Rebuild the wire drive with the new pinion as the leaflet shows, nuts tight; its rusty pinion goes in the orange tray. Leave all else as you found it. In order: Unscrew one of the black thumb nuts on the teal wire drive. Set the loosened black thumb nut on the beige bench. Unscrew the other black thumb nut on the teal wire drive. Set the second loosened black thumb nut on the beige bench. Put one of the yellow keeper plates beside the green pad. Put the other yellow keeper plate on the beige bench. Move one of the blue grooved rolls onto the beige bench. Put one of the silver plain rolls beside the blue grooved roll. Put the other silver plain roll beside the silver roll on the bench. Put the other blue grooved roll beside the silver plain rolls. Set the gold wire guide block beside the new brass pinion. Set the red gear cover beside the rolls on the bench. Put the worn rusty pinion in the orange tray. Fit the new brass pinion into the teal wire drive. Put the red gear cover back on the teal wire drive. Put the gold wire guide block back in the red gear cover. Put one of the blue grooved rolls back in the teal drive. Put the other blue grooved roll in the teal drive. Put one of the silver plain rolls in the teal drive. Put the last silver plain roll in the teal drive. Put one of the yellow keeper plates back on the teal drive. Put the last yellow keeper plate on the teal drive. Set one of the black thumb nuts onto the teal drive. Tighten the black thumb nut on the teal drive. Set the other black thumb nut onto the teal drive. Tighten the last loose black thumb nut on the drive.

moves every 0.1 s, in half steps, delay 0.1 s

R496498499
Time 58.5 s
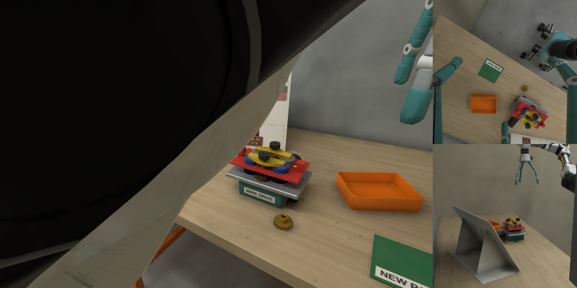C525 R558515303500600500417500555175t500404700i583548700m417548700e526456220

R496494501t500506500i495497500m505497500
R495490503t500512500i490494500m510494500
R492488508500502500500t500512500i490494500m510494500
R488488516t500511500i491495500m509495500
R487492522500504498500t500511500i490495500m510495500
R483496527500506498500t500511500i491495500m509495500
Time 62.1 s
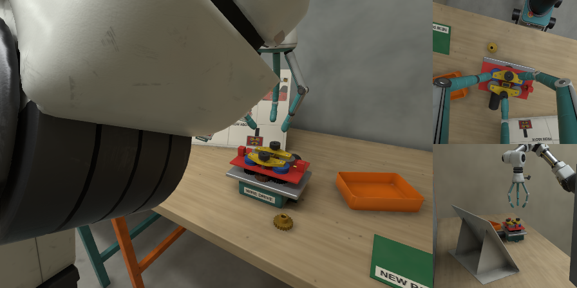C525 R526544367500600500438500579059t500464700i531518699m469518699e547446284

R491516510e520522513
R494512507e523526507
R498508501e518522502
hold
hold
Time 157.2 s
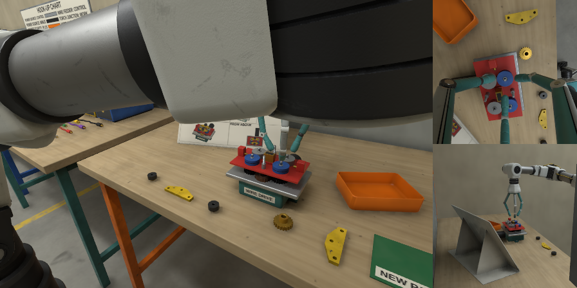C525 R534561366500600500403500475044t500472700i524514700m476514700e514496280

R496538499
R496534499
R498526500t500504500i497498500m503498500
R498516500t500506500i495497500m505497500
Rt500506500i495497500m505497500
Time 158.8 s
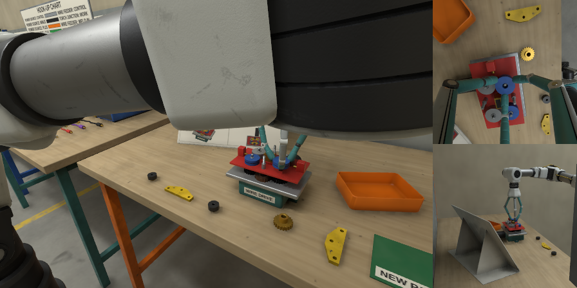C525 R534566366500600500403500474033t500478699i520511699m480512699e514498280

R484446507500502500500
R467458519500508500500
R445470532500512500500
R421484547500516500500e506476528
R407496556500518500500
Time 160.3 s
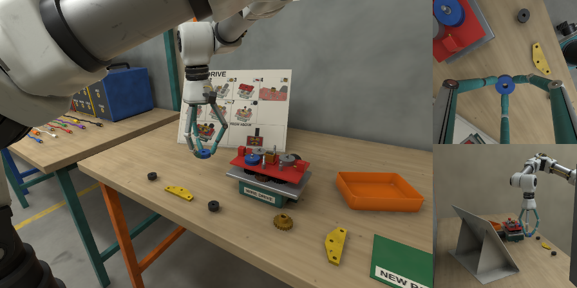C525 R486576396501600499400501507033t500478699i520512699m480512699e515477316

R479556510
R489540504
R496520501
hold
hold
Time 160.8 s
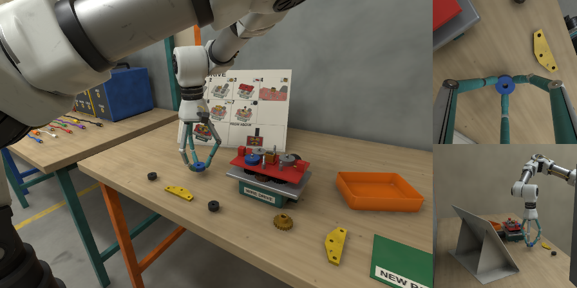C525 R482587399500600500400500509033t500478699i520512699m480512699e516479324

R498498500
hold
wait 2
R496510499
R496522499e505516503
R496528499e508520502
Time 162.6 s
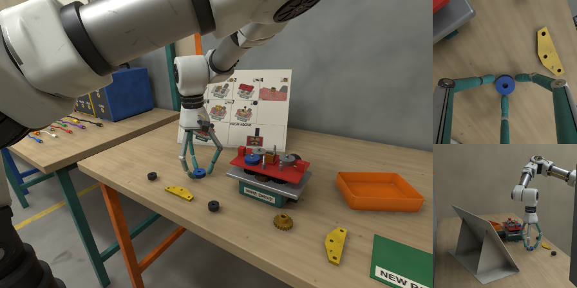C525 R482592398500600500400500508046t500471699i525515700m474515700e516482326

R498460500
R500446498500502500500t500499500
R510430494500504500500
R523416489500508500500e498488448
R541408481500510500500e499494434
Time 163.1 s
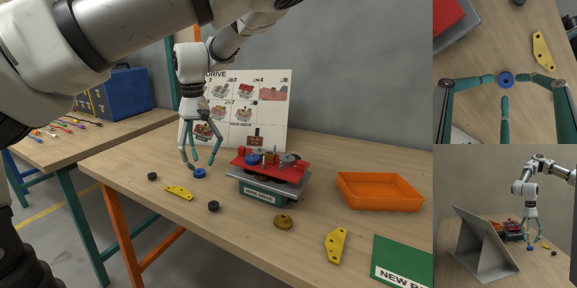C525 R483583398500600500400500510047t500470699i526515700m474515700e515478322

R562406473500514500500e499500426
R578414465500516500500e498506421
R590426459498518500500e499514424
R599440455498520500500e499524432
R605452455498520500500
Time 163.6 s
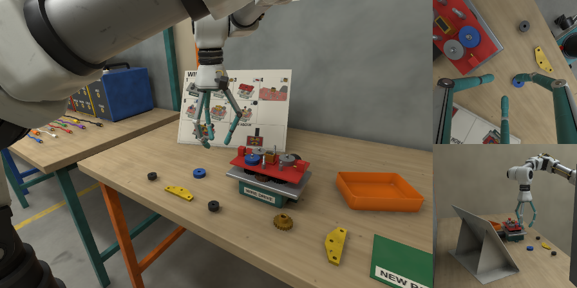C525 R498563392500600501402500520047t500470699i526515700m474515700e515478305

R608464451499520498500
R608472451499520498500
R608482451499520498500
R603492454499520498500e501532467
R592506460499518498500e503530478
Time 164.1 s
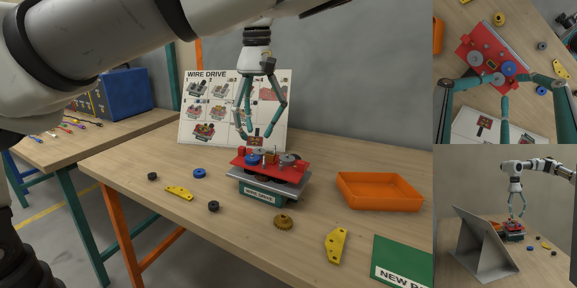C525 R523556381500600500407500536047t500470699i526515700m474515700e515483292

R576514466500516498500
R551520477
R528522486
R510514494499502498500
hold
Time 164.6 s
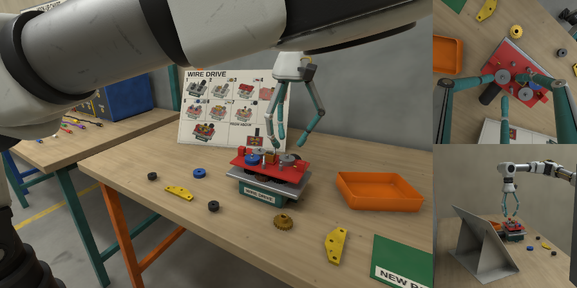C525 R539559375500600500411500545047t500470699i526515700m474515700e515489288

R498498500
R496498499500500500500
hold
R498500500
R498508501
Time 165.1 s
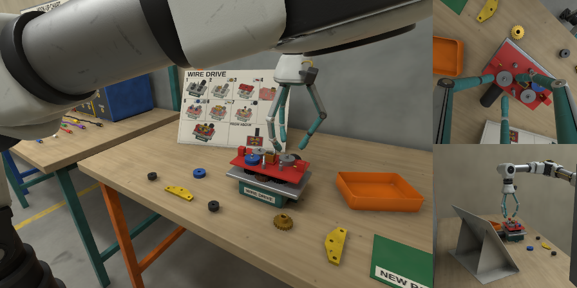C525 R540560374500600500411500546047t500470699i526515700m474515700e515489288

R498522501
R498534501
R498540500
R498534500
R498526500t500503500i497498500m503498500
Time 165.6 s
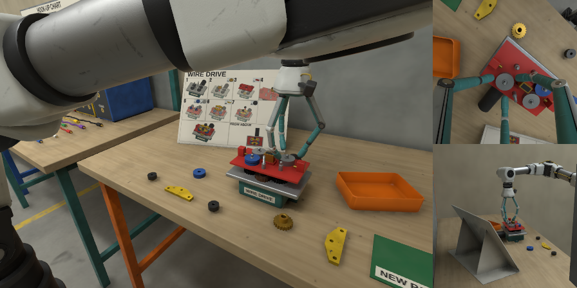C525 R540567375500600500411500546047t500470699i526515700m474515700e515490289

R496514499t500505500i495497500m505497500
R496508499m505497500
Rt500505500i495497500m505497500
Rt500505500i499500500m505497500
Rt500501500i498499499m501499499
Rt500504499i493496498m506497498
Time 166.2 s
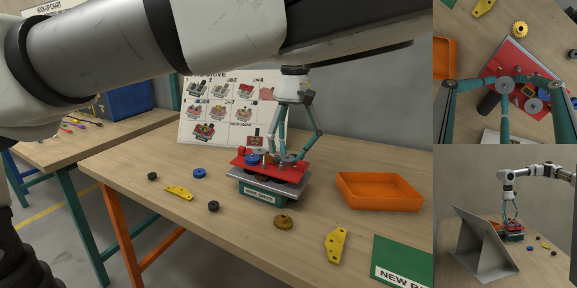C525 R540570375500600500411500546036t500476700i522513700m480512700e516491289

Rt500507497i488493496m511494496
R496496499
R496486499t500507498
R496474499i490494497
R496458499
R496446501
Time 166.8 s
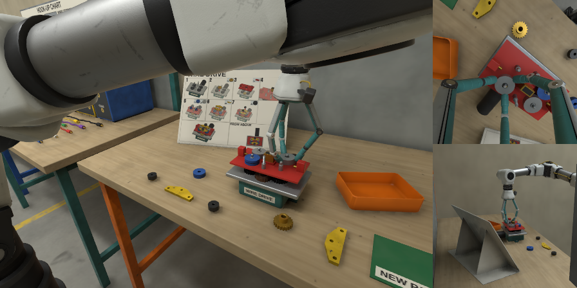C525 R540569375500600500411500546034t500476699i520512699m480511699e515490289

R493436503
R486436509500502500500t500508498i487493496m512493496e498484508
R464446524500504500500t500510498i486492496m514493496e500484516
R441462540500506500500m515492495
R421480558498508500500
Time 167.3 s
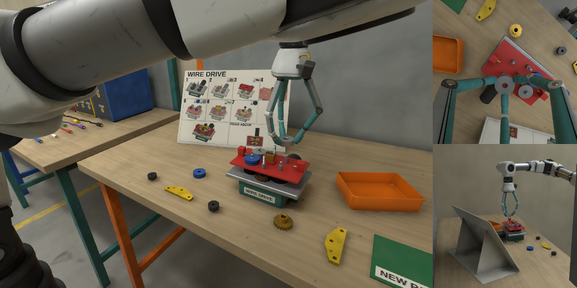C525 R538557376500600500412500547033t500477699i520512699m480511699e515486290

R406494566500510500500t500510497i486491495
R399512571500510500500
R399524571500510500500e503478564
R402534569500510500500
R404544568502508500500
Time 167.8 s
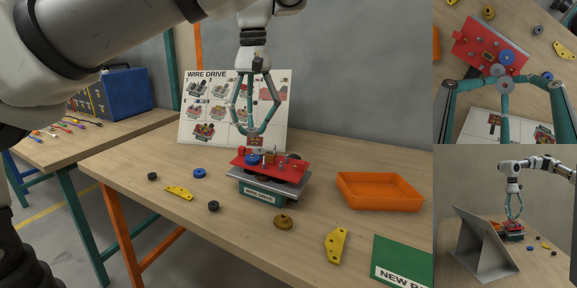C525 R518557391501600499415501553033t500477699i520512699m481511699e514478302

R409552565502508500500
R414562562502508500500
R421572556501508502500e501506576
R431580548501506502500e504520571
R449578533502504500500e505526557
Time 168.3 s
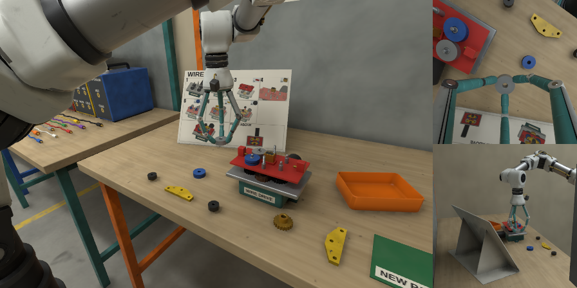C525 R498570406501600499419501558033t500477699i520512699m481511699e514474322

R466572521502504500500
R481556510
R489540504
R496520501
hold
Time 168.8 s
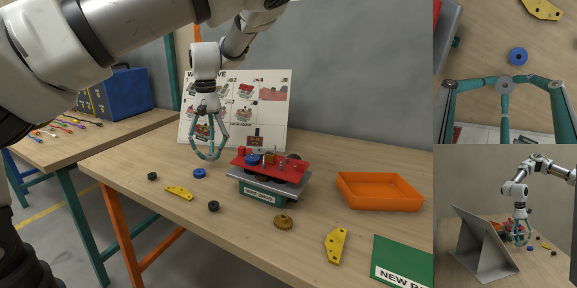C525 R490586411500600499420500561033t500477699i520512699m481511699e514478332

R498498500
hold
hold
R496510499
R494522499i485492495
R494528499
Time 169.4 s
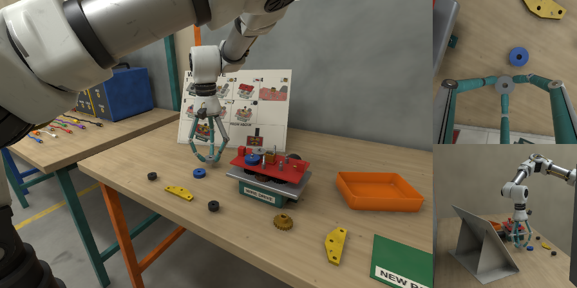C525 R490588411500600500420500561033t500477699i520512699m481511699e514479333

R496524499t500507498i489494497m511494497
Rt500502499i496498499m504498499
Rt500499500i501500500m499500500
Rt500499500i501500500m499501500
Rt500498500i502501500m499501500
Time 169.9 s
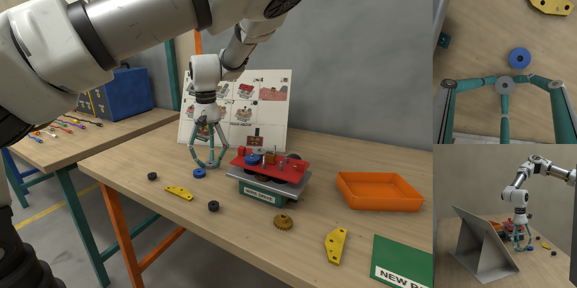C525 R490592411500600500420500561036t500475699i521512699m479512699e514480334

Rt500498500i502501500m498501500
Rt500497500i503502500m497502500
Ri503502500m496502500
R498496500t500498501i502501500m497502500
R498486500
R498474500i499499500m501500500
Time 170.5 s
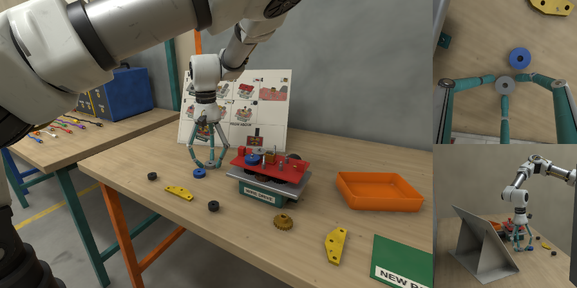C525 R490592411500600500420500561046t500471699i525515700m475515700e514480334

R499460498t500501500e502496482
R501448496
R511430488500502500500
R523416481500504500500
R541408466500506500500
